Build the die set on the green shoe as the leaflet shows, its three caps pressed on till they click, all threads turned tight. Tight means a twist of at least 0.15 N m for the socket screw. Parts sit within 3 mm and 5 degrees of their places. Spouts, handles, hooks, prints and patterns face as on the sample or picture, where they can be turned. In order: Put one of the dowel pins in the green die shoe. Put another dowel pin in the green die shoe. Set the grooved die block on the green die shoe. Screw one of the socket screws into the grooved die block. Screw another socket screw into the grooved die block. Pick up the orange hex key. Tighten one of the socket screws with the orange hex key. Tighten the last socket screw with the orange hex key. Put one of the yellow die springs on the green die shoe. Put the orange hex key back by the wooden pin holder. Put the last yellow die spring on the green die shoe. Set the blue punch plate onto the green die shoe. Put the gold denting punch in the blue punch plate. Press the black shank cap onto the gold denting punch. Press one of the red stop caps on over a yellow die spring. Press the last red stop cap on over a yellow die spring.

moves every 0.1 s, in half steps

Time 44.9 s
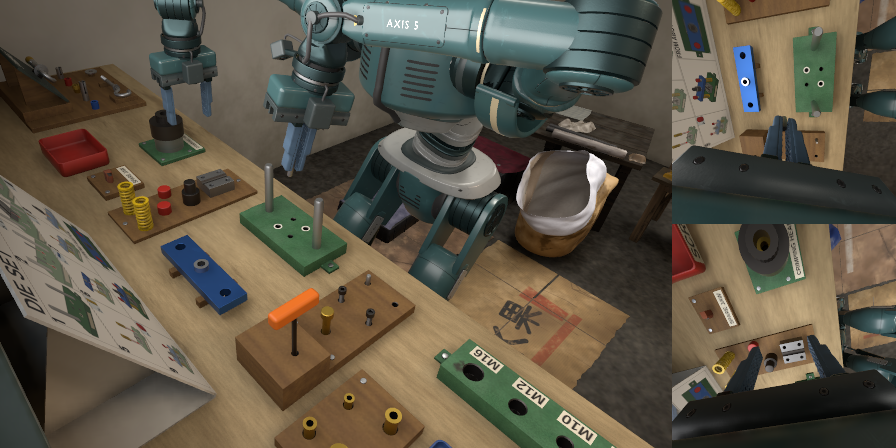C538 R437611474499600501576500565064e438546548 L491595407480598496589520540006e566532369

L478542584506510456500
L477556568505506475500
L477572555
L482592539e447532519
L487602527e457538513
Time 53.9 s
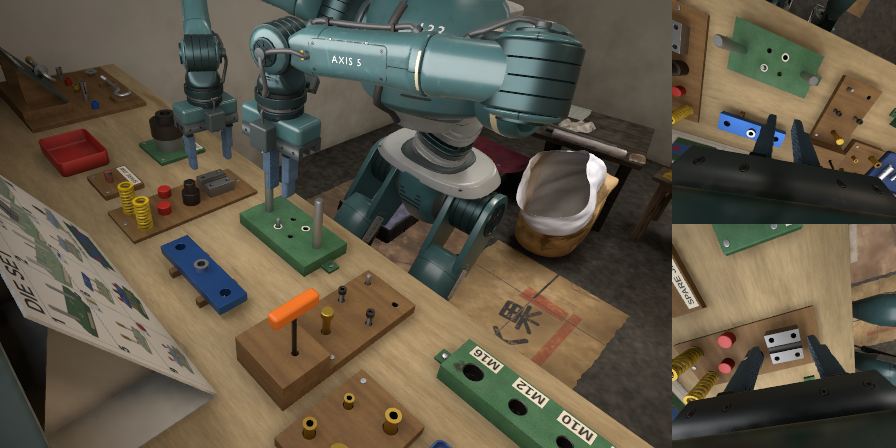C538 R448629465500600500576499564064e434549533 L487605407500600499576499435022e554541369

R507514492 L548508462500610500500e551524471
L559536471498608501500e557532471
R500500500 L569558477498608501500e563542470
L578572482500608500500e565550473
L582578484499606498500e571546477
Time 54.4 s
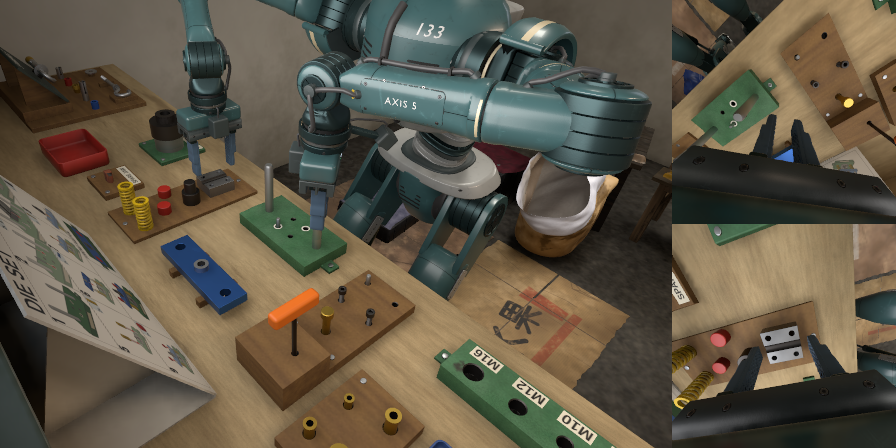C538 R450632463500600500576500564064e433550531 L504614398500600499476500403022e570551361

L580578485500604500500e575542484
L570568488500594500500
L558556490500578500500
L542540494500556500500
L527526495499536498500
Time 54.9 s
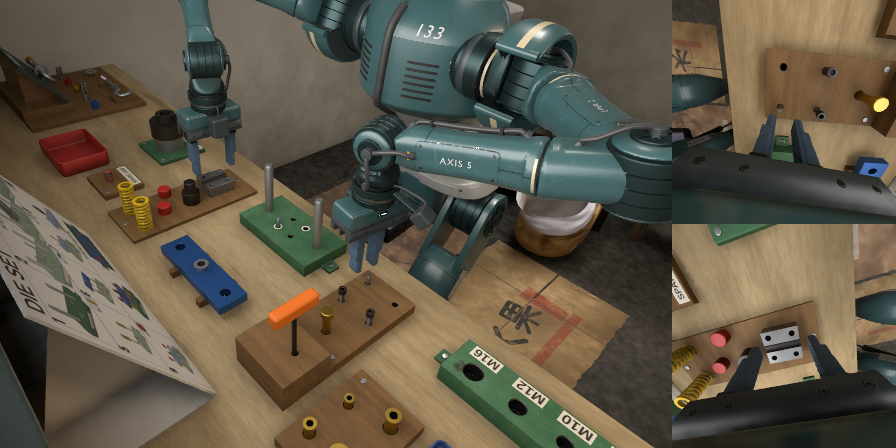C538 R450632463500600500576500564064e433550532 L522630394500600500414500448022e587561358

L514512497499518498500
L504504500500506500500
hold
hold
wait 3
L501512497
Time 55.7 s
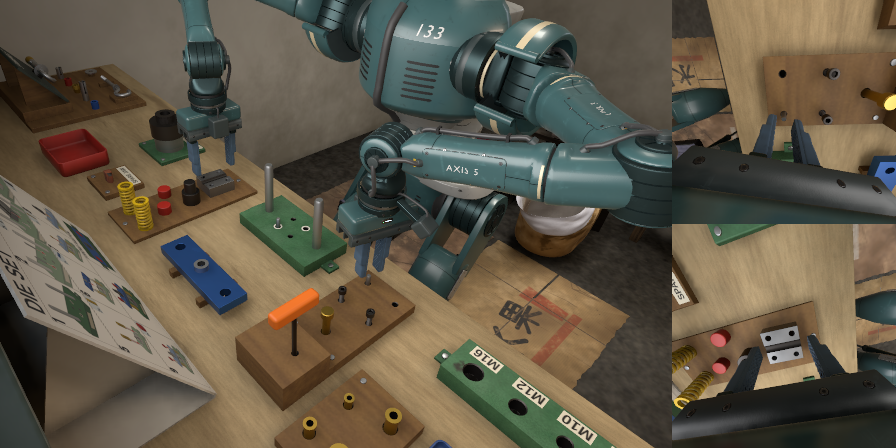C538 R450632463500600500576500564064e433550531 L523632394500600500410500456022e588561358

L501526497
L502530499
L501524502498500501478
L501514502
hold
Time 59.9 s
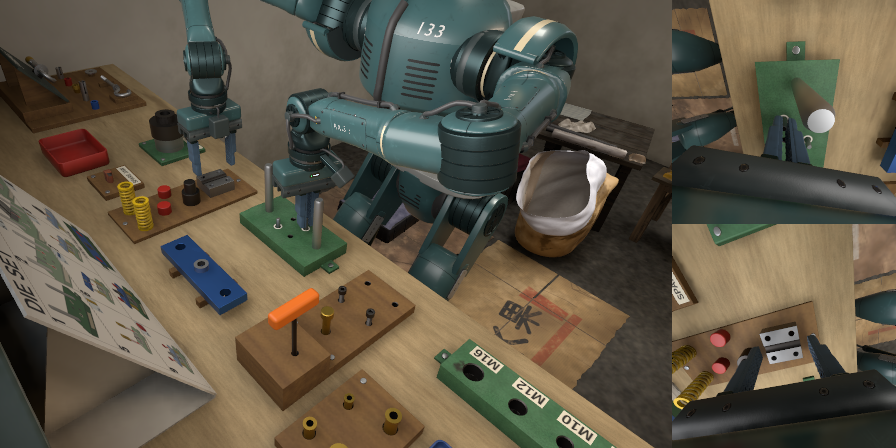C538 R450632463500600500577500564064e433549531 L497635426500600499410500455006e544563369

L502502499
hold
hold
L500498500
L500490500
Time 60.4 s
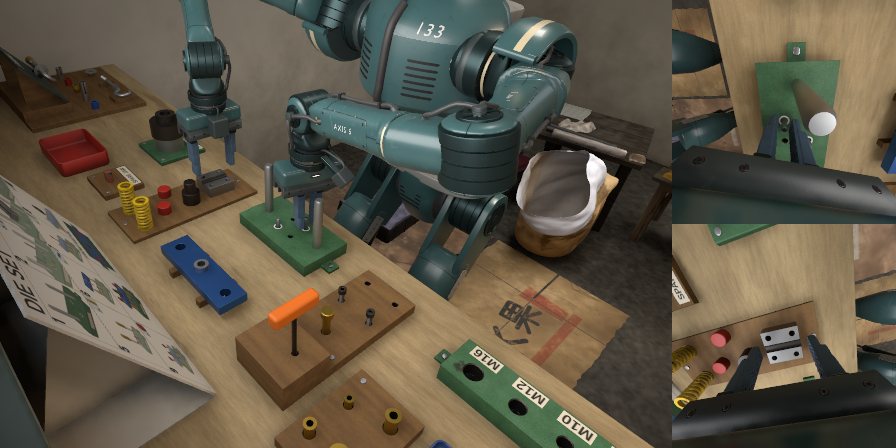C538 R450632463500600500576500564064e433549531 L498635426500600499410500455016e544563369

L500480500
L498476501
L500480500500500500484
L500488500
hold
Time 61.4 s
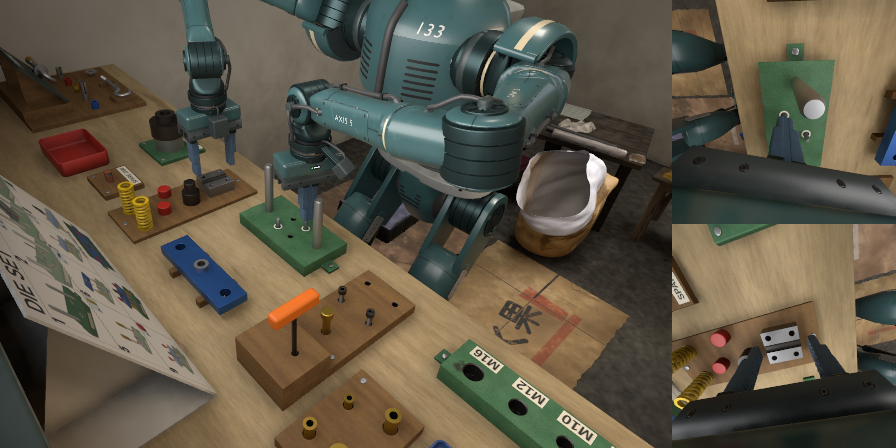C538 R450632463500600500576500564064e433549531 L497631426500600499410499455000e545561369

hold
hold
L504514498
L505522497
L505528497
L505532497
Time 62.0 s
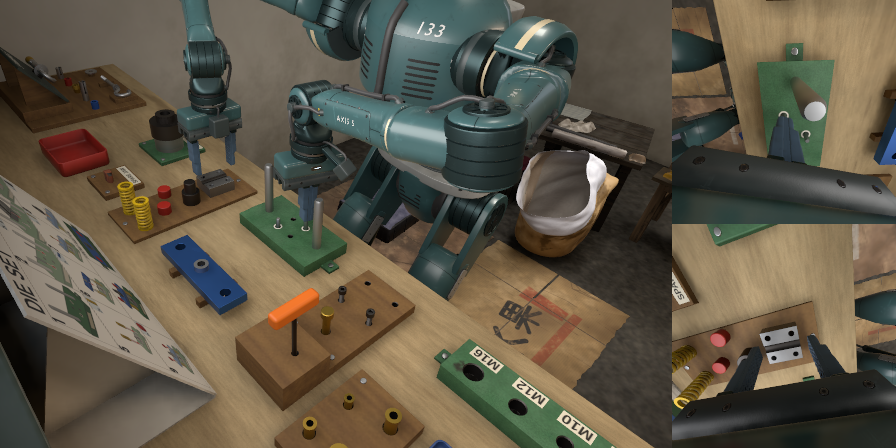C538 R450632464500600500576500564064e433549531 L497631426499600499410498456000e545561369

hold
hold
hold
R496504497 L509534500
R494508497 L509538500
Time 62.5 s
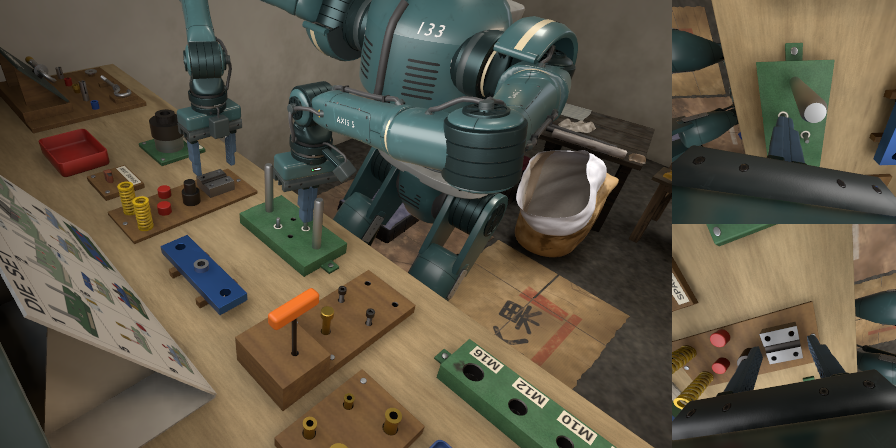C538 R450632463500600500577500564064e433549531 L497632426498600499410498455000e545562369

R493510495 L509540500
R495508496499498498500 L509538500
R496504497
R497502499500500500500
hold
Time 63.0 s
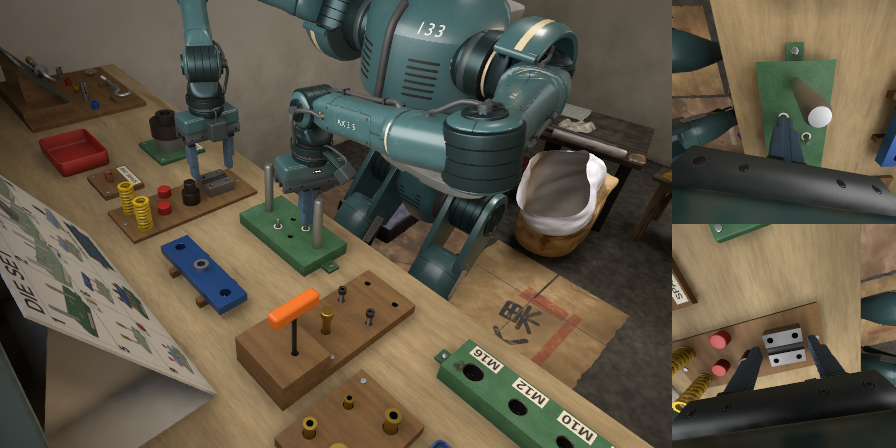C538 R449634463501600499576500565064e433550531 L497633426498600498410497456000e545562369

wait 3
R498500496
R495502496
hold
hold
R499500498
hold
hold
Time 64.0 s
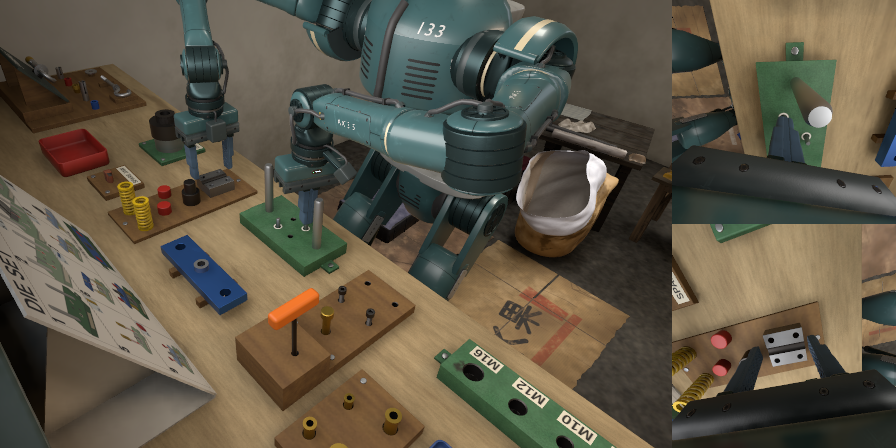C538 R448633463501600499576500565064e433550530 L497633426498600498410497456000e545562369

hold
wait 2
R500514500 L504520500
R500528500e496520497 L502506499e495496503
R500530500e495528498 L503492501
R498524501500502500460e496524500 L507478501501496497500
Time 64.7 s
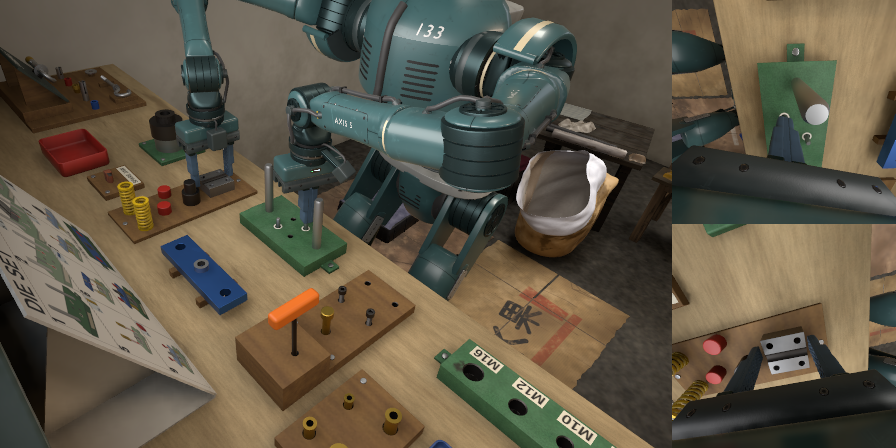C538 R448638463501600500576500565064e432553530 L498632426500600499411500455000e545561369

R501514502500502500460 L522464500500476500500
R500506500500500500460 L544462498500452500526
R500502500500500500460 L569454498500428500500
R500502500500500500490 L585448499500410500500e562460477
R500502500500500500490 L584452488500400500500
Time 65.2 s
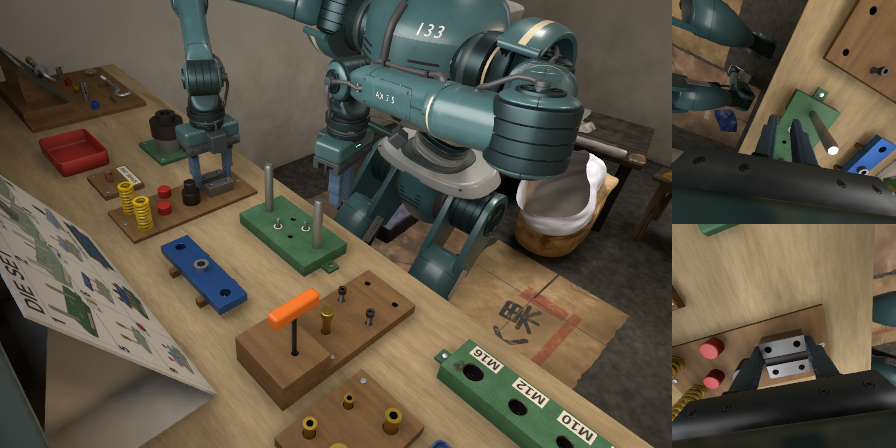C538 R448640463501600500577500564056e432555530 L514619425499600499452499413024e555554365

R500502500500500500490 L574464477502398499500
L558480459501398497500
L541494440499398498500
L522512421500398500500e589510485
L508526408500398500500e583514491
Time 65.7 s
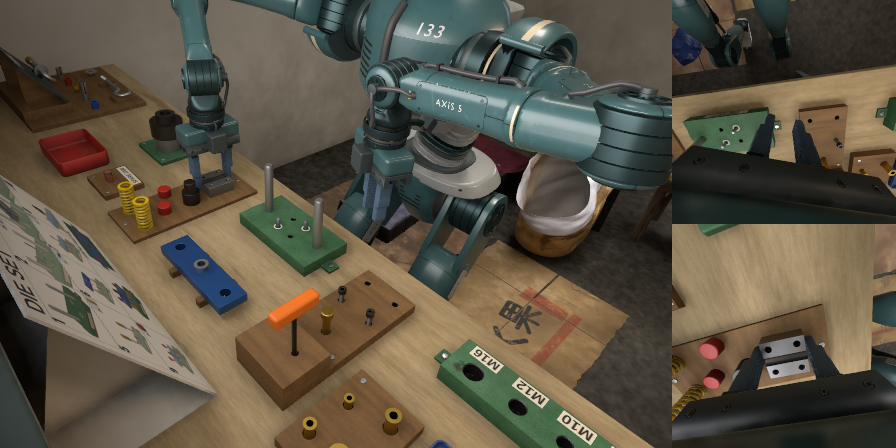C538 R448640463501600500577499564056e432555530 L525617410500600499544499410026e578552359

L499532399500398500500
L495534395500400500500
L495536395500402500500
L494536397500404500500
L495530412500418500500e523510501
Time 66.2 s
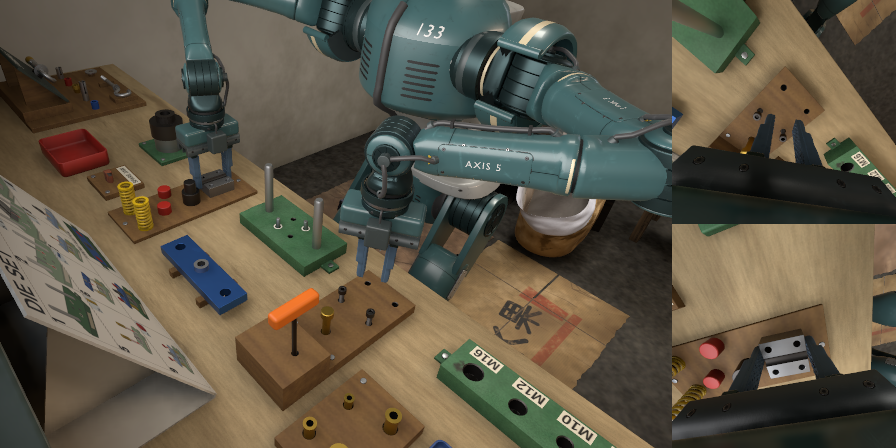C538 R448640463501600500577499564056e432555530 L523626382500600500598500480026e594559359

L495524430500434500500
L495516451497454499500
L498510470497472499500
L500504487498486501500
hold
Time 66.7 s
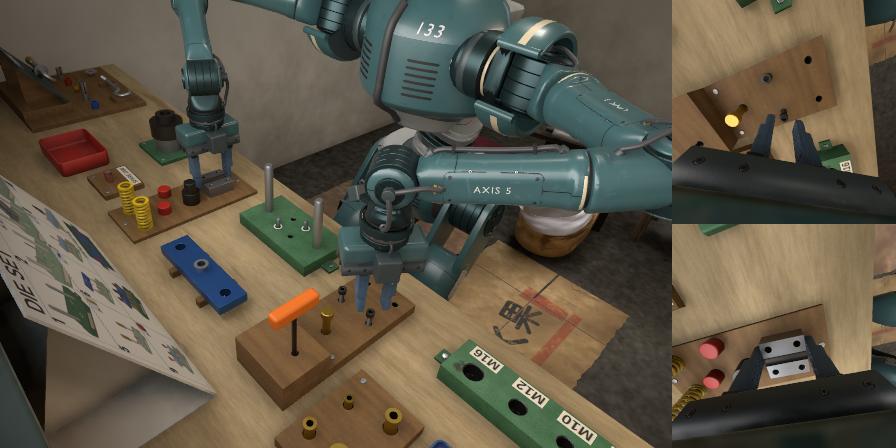C538 R448640463501600500577499564056e432555530 L523629373500600499599500512026e596560359

hold
L498500501
hold
hold
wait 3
R502486499
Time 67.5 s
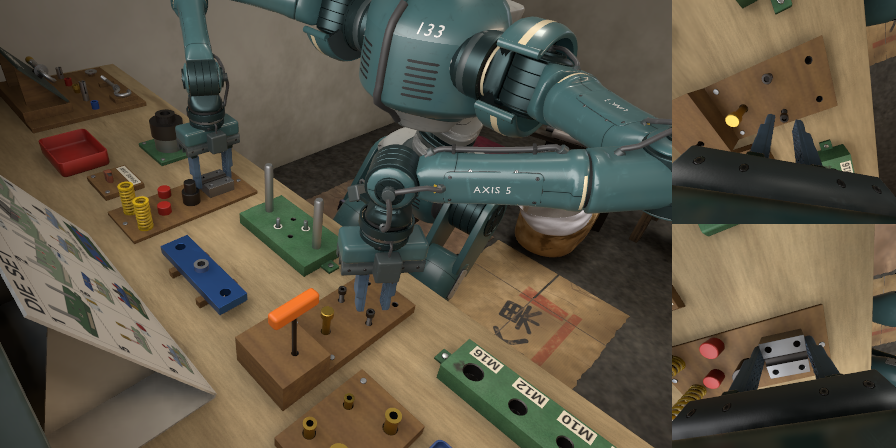C538 R448640463501600500577499564056e432555530 L522629373500600499599500511026e596560359

R504470500
R518454500
R539448505500498500500
R569462507
R595480509500498500500
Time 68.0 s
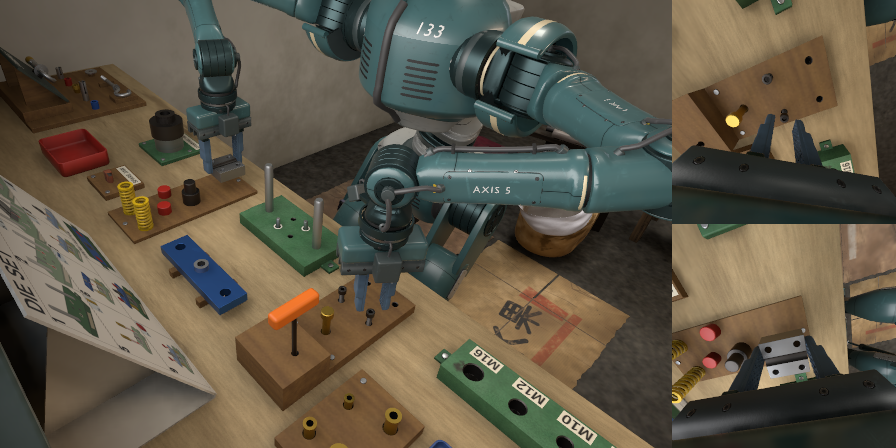C538 R457630464501600500576499565056e433551531 L522629373500600499599500511026e596560359

R614490506500498500500e500482448
R619490499e502478425
R616486480499498498500e508480399
R609484459499496498500e520480377
R588484436e529484377
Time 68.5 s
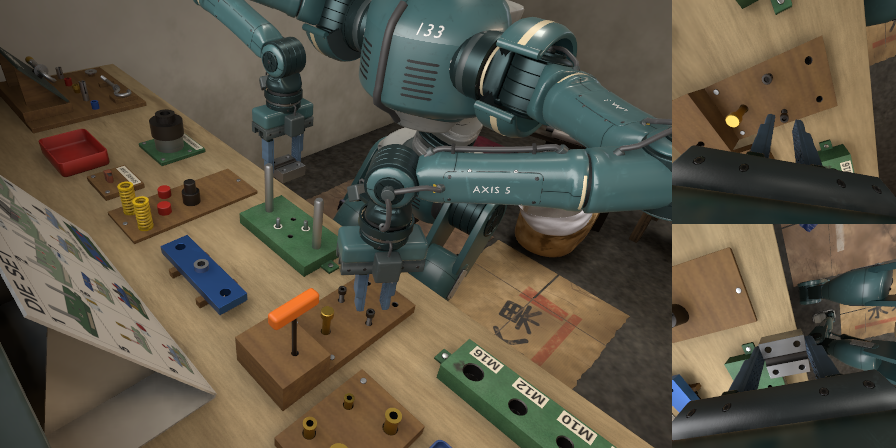C538 R484628462500600500575499566056e435546508 L522629373500600499599500511026e596560359

R563486418e533492390
R529496399499498498500e531504412
R500506392e527516430
R482510404499498498500e518520452
R474510423e511518469
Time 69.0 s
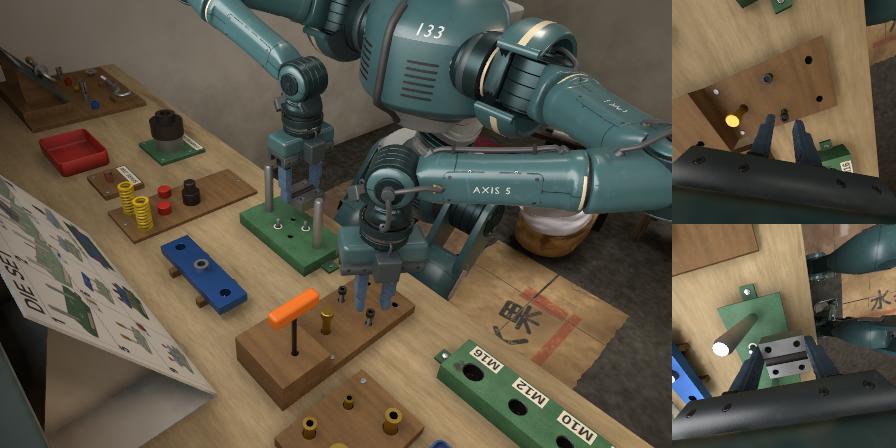C538 R493628436500600501573499568056e442548485 L522629373500600499599500511026e596560359

R477508447e508514480
R482504466e505508488
R490502485e501502497
hold
hold
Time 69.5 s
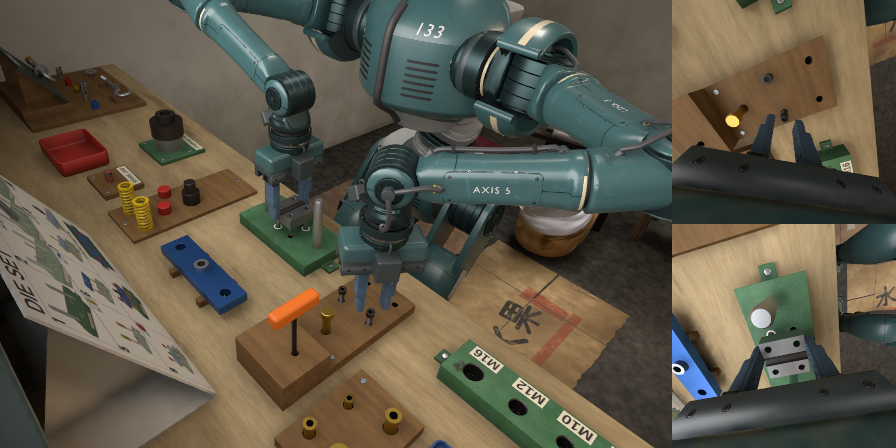C538 R489630428501600500573499568056e443550482 L522629373500600499599500511026e596560359

R500496500
hold
hold
hold
R503496501
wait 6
R497496499
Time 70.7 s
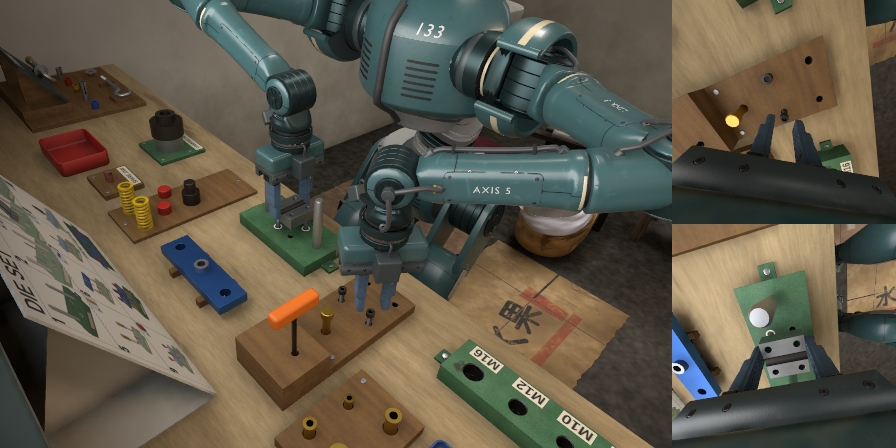C538 R489629428500600500573499568056e443549482 L522629373500600499599500511026e596560359

R496498500
R496502500
R498508501
R500508500
R502508499
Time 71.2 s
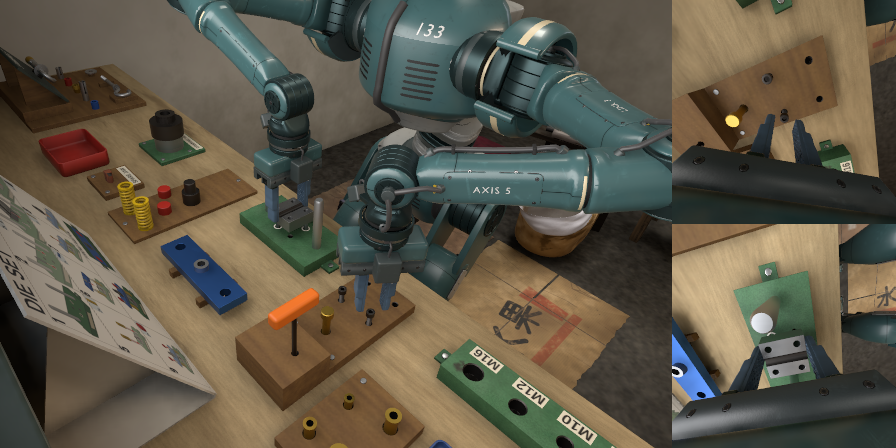C538 R489631428500600500573499568056e443550482 L522629373500600499599500511026e596560359

R500508500
R500510500
R500512500
hold
hold
R500506500
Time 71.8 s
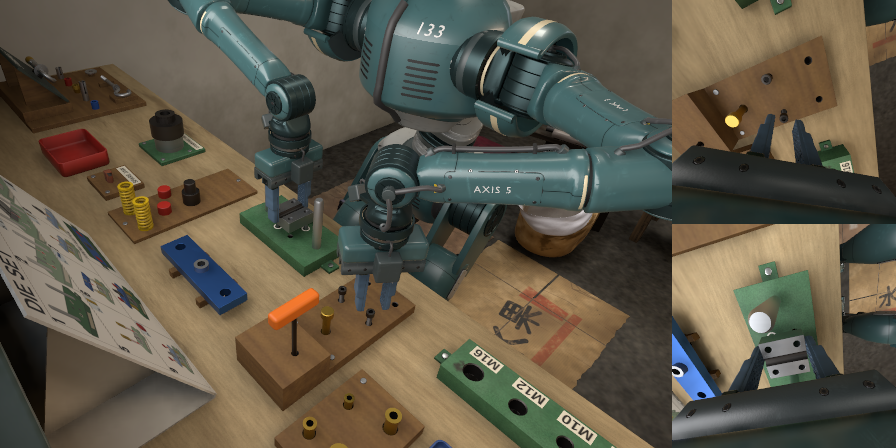C538 R489631428500600500573500568056e443551481 L523629373500600499599500511026e596560359

R500502500
hold
hold
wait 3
R501502502
R501502502500502500500
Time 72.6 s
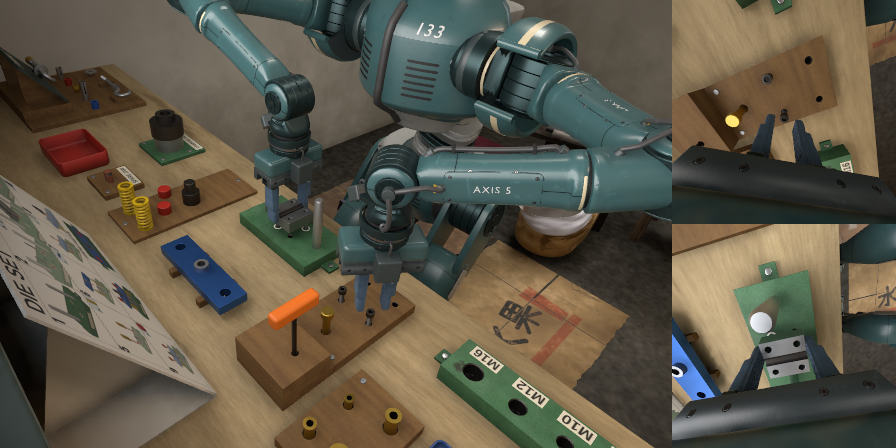C538 R489631428500600500573500568056e443551481 L522629373500600499599500511026e596560359

hold
R501504502500502500500
hold
R501504502501502497500
hold
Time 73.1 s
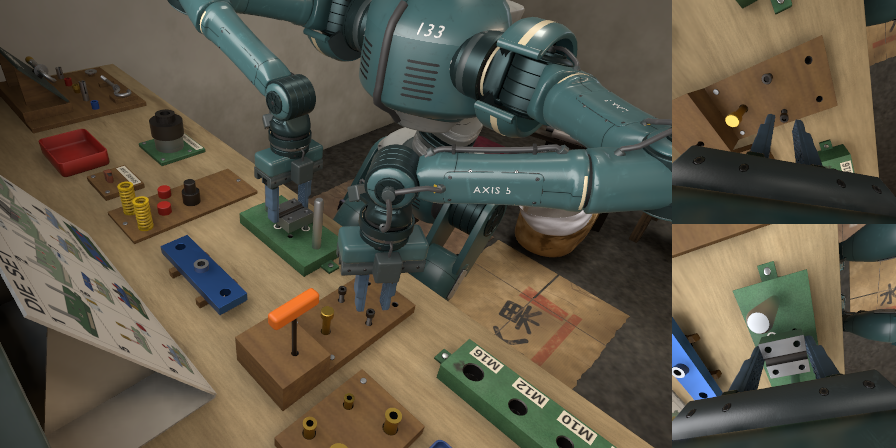C538 R489631428500600500574501567056e443550481 L522629373500600499599500511026e596560359

hold
hold
R499502503502498499500
R498502501
hold
R498498496500498500500
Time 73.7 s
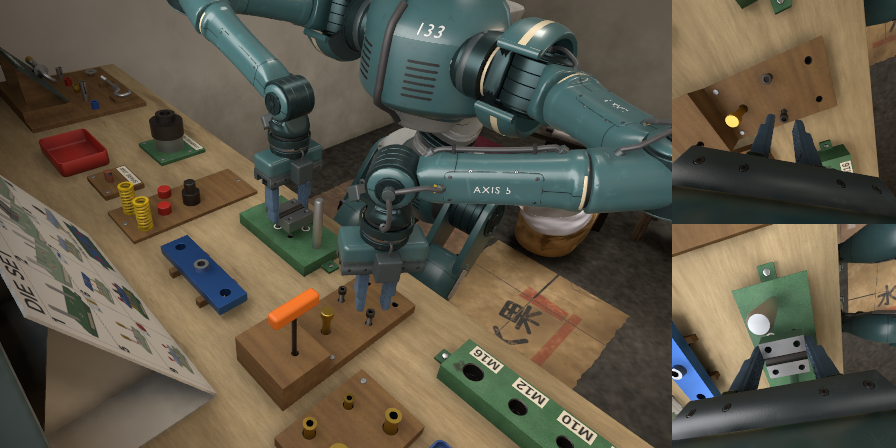C538 R489632428500600501574499567056e443551481 L523629373500600499599500511026e596560359

hold
R501498497498498501500
R502498499498496501500
hold
R500500500
R498500501
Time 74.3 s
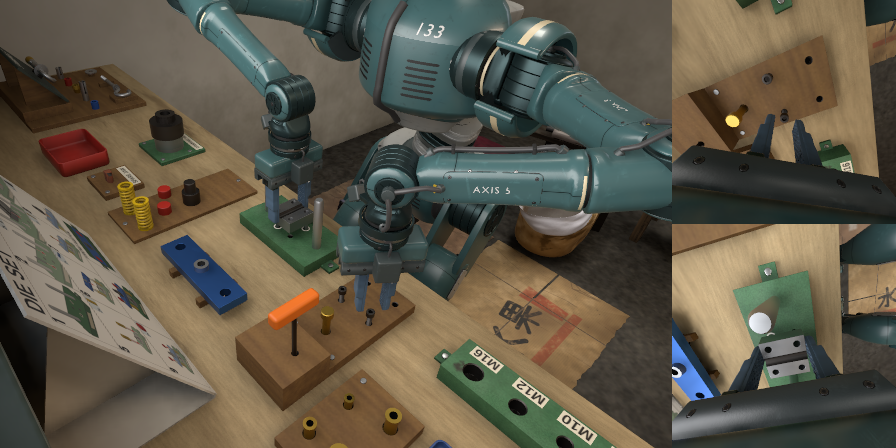C538 R489632428500600500573500568056e443551481 L522629373500600499599500511026e596560359

R498500501500496500500
R497502499
R499504498500498500500
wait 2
R498502501
R496500502500500500500
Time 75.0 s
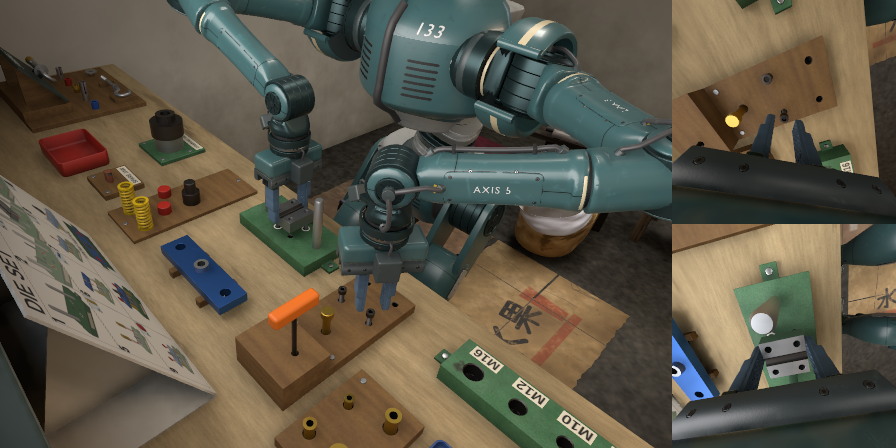C538 R489632428500600500572500569056e443551482 L522629373500600499599500511026e596560359

R497500499500502500500
R496500497
R498500496
R500500496500502500500
R501500497
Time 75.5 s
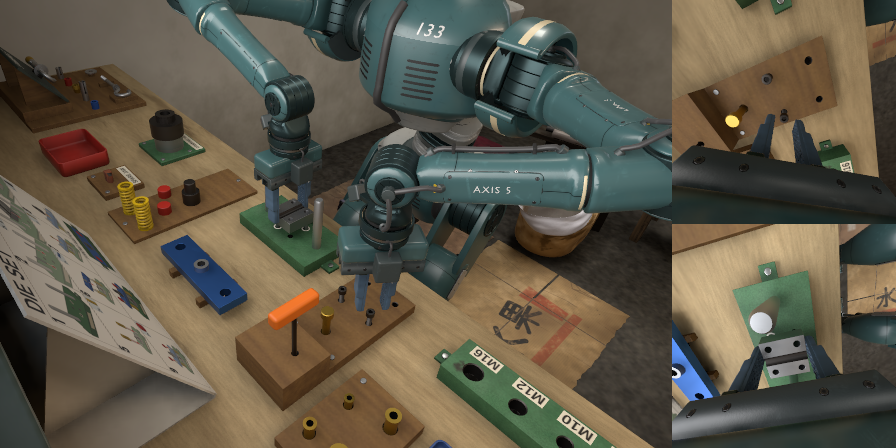C538 R489632428500600501573499568056e443551481 L522629373500600499599500511026e596560359

R502498499498502501500
R503498501498502501500
R501498502
R499498503500502500500
R496498502
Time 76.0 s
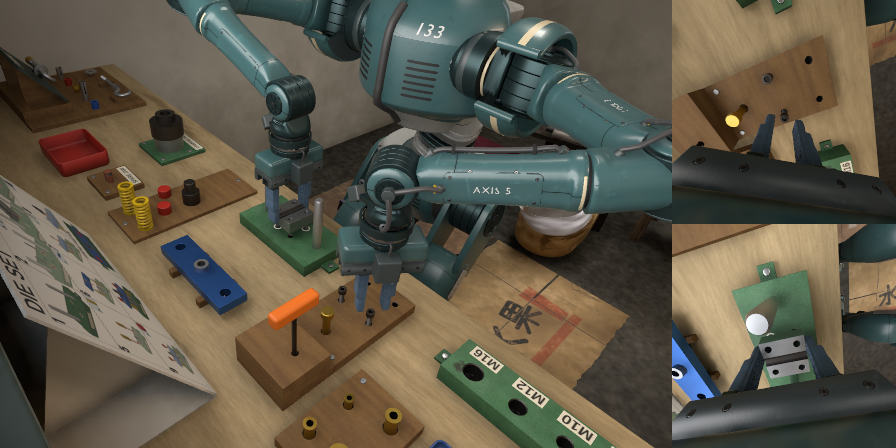C538 R489632428500600500574500567056e443551481 L522629373500600499599500511026e596560359

R498500501500502500500
R499502498
hold
hold
R500500500
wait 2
R500502500500498500500
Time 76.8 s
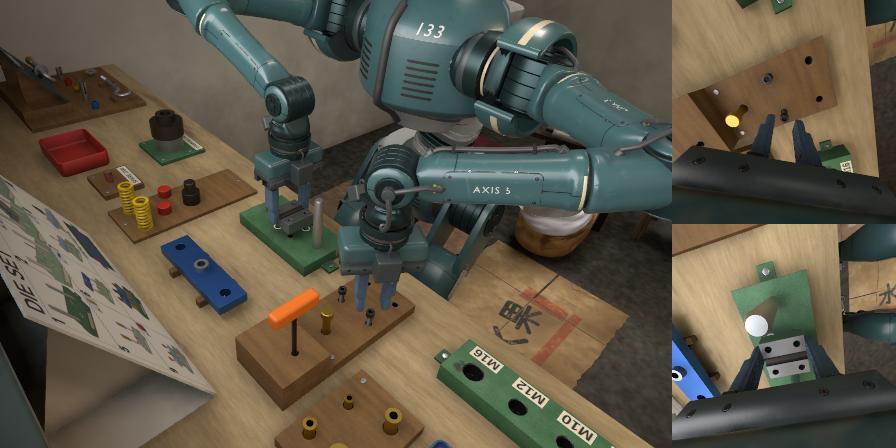C538 R489632428500600500575500567056e443551481 L522629373500600499599500511026e596560359

R500504500500494500500
hold
hold
R500508500 L500510500
R500516500 L501520502502502499500
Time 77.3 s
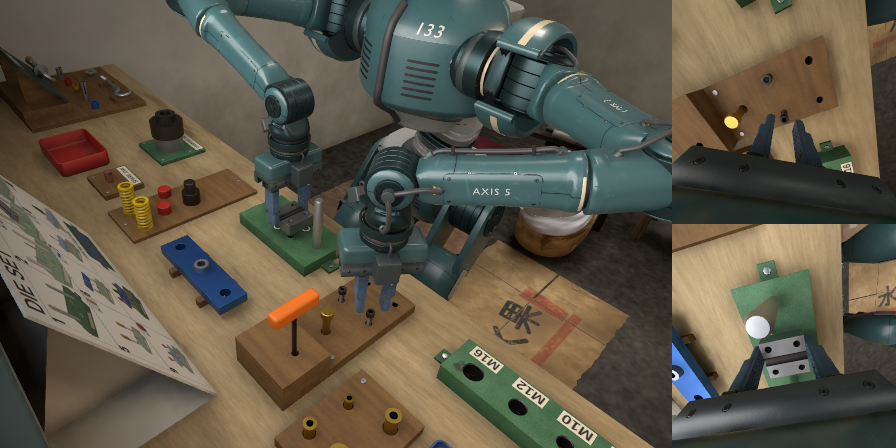C538 R489633428500600500573500568056e443552481 L523631373500600499599500511026e595560359

R500520500 L500522500
R500518500 L500518500500500500474
L500512500
hold
hold
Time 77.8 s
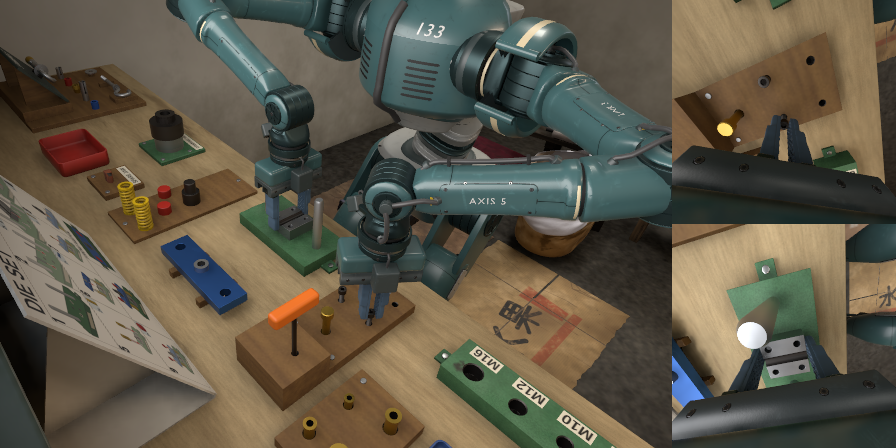C538 R489636428500600500573500568056e443553481 L523634373501600499599500511011e595562359

hold
hold
R500504500500500500510
R500498500
R500484500
R497468499
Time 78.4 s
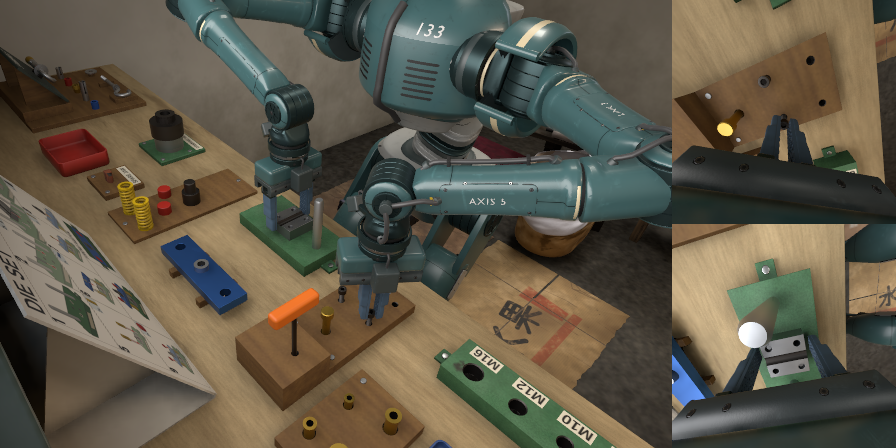C538 R489635428501600500573500568066e443553481 L523634373501600500599499511011e595562359

R486462494
R469464489501500502476 L500498500
R439470478 L500482500
R412474469500500500500 L495464503
R394478474e484500531 L479456516500496500500
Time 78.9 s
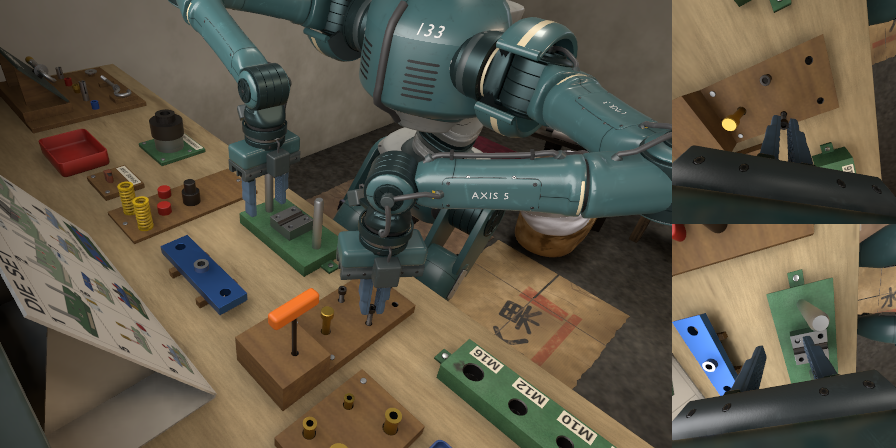C538 R477625424500600500573500568048e441550486 L522630373500600499599500511011e595560359

R385482483e485498532 L459456535500492500500
R380488499 L436450554500488500500e428466499
R380496517 L419446569500486500500e403458505
R384502533 L415452584500484500500
R386504541 L419464596500484500500
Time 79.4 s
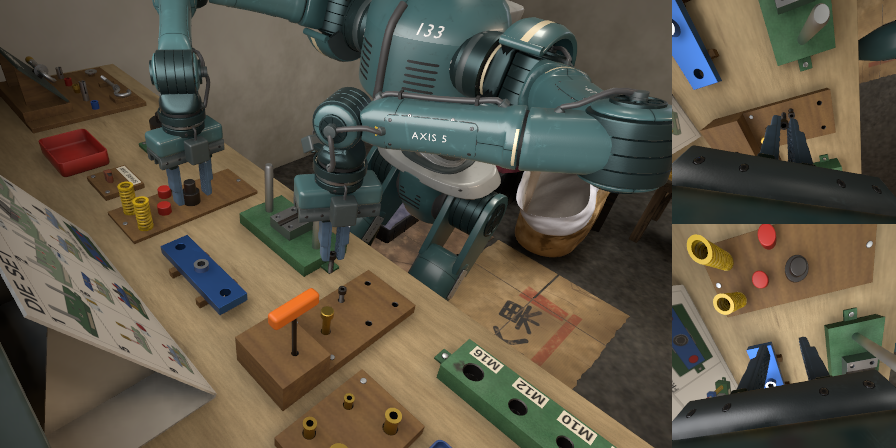C538 R445623425500600500573500568042e436551498 L505617389501600499598499522011e575552360

R388506545 L428476605500484500500
R392506545 L435486613503482501500
R408506539 L446502618503482501500e402488542
R424504531 L462518619501482502500e408490548
R448502520 L484530603500484500500
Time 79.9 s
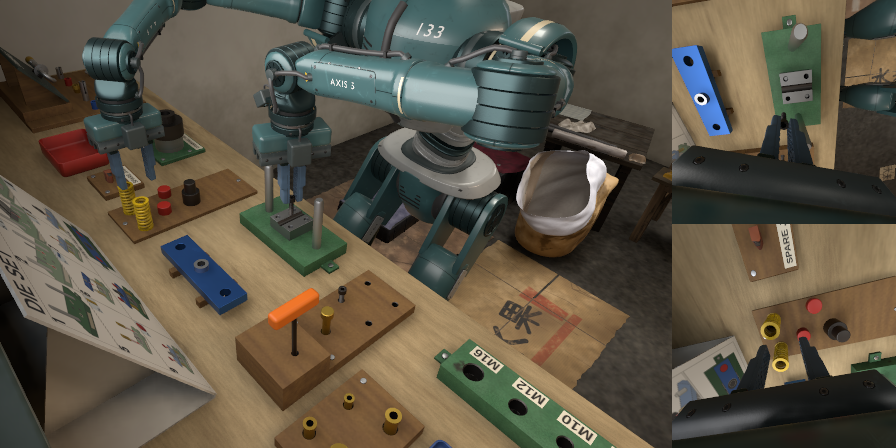C538 R419624436500600500573500568042e432555508 L490615419501600499593500538011e547548370

R468502512 L500538583500488500500
R487502505 L508532554501492502500
R496500502 L509522531501494502500
L506512512
L502504504
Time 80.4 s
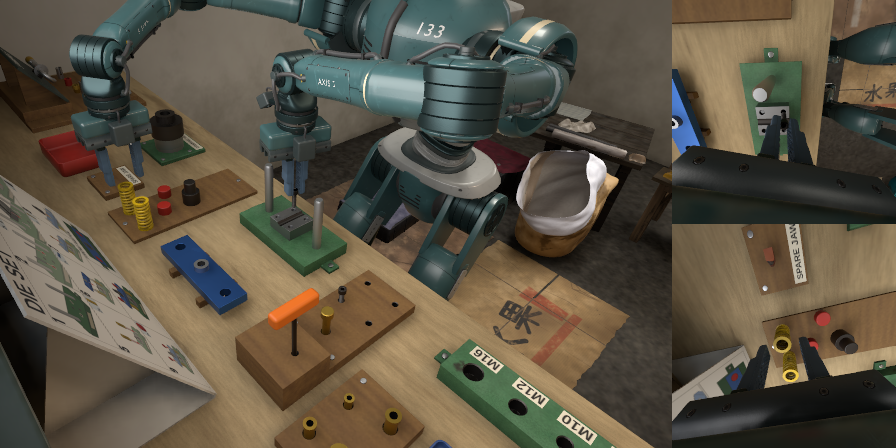C538 R415624438500600500573500568042e432556509 L492623433500600499590500544011e538550376

hold
hold
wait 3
L499504498500512500500
L499506498500522500500
L499510498499516498500
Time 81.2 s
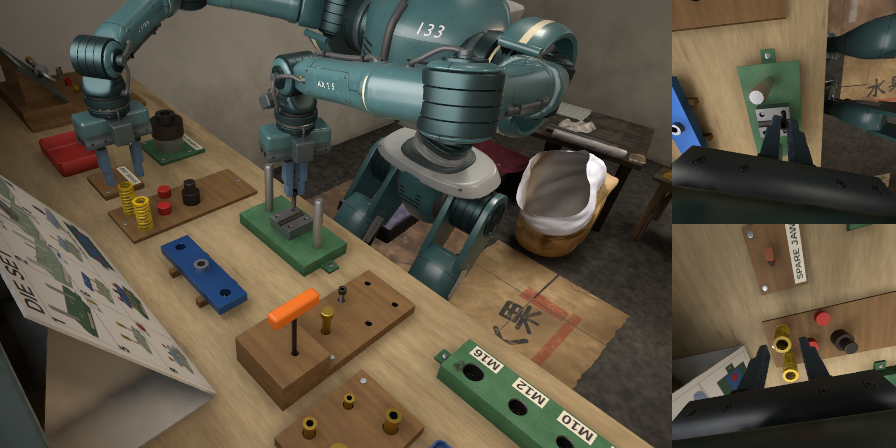C538 R415624438500600500573501568042e432556509 L491623433500600499593500537011e538551375

L499514498
L500514500
L500510500
L500506500
hold
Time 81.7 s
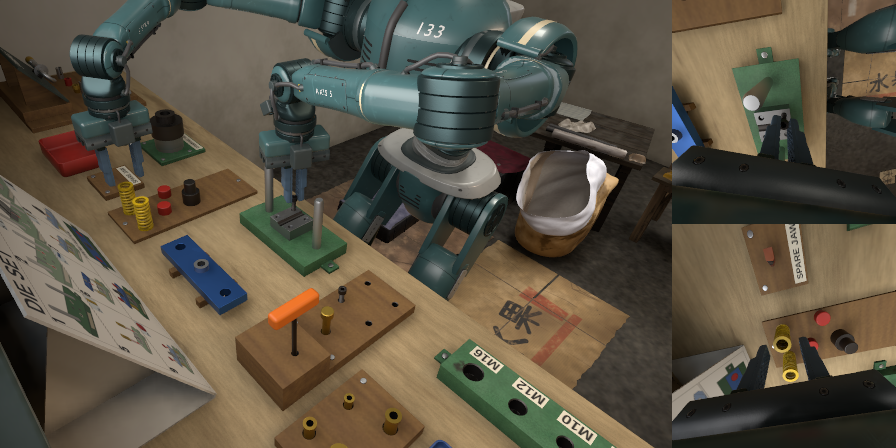C538 R415624438500600500573501568042e432556509 L491626432501600499594499535011e537553376

hold
hold
L501510502
L501518502
L500522500
L499520498501508502500
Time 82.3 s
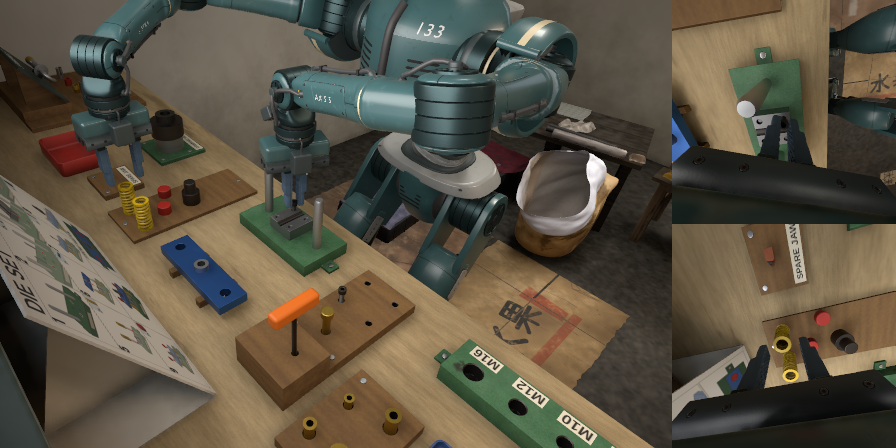C538 R415624438500600500573501568042e432556509 L491629433501600499594499535011e537555376

L500514500501550502500e500504500
L502506499500594500500e500502500
L502504499500616500500
L501504497500622500500
L501504497500622500500e498508501
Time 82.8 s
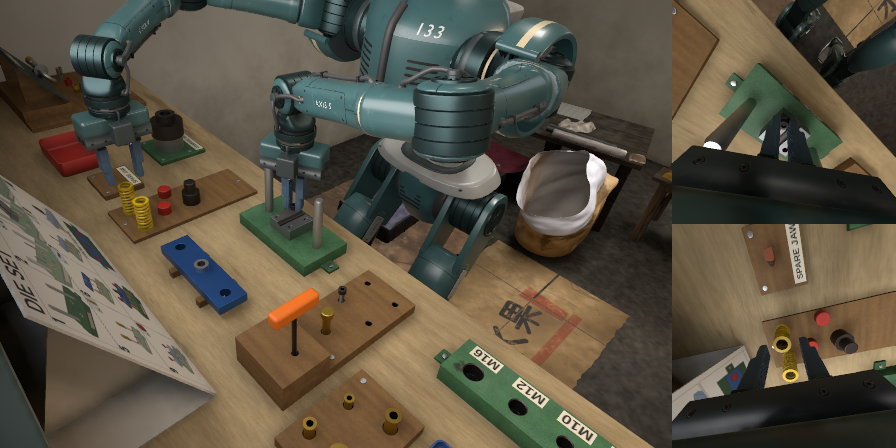C538 R415624438500600500573501568042e432556509 L491631433500600499590499457011e537557375

L501504497500622500500
L501504497500620500500e500502500
L501504497500620500500
L501504497500622500500
L501504497500622500500e503504496
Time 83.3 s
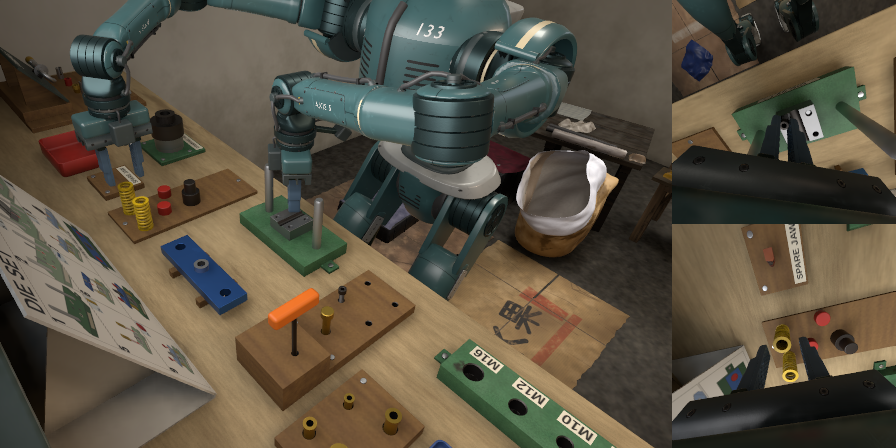C538 R415624438500600500573501568042e432556509 L491631433501600499500499400011e537558375

L501504497500620500500
L501504497500622500500
L500504496500622500500e500504500
L498504496500622500500
L499504498500622500500
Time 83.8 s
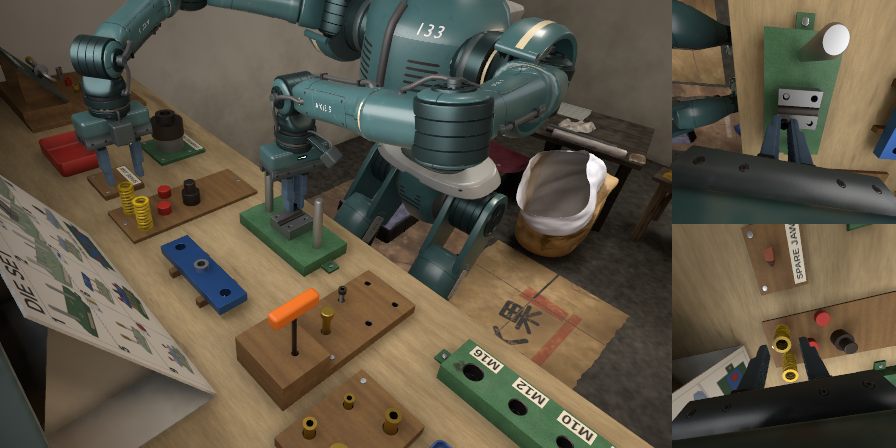C538 R415624438500600499573501568042e432556509 L491631433501600499410500457011e537559375

L499504498500620500500e498504501
L499504498500620500500
L499504498500622500500
L499504498500622500500e500500500
L499504498501622502500
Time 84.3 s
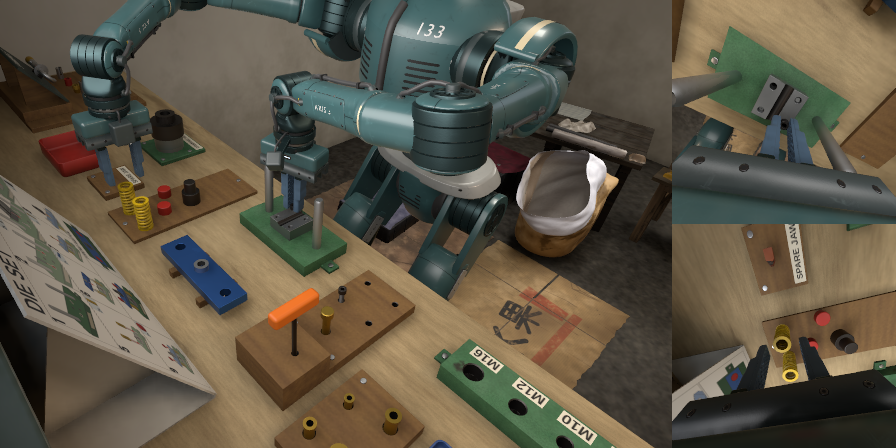C538 R415624438500600500573501568042e432556509 L491631433501600499421501562011e537560375

L499504498500622500500
L499504498500622500500e498504501
L500504500500622500500
L500504500500614500500
L500504500500572500500
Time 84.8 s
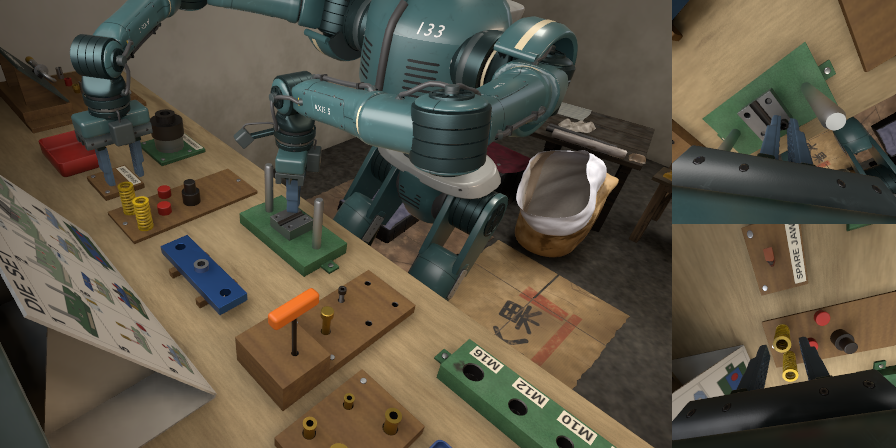C538 R415624438500600500573501568042e432555509 L491631433501600499520501598011e537561375

hold
hold
hold
L499502498500452500510e502494499
L501502497500402500500
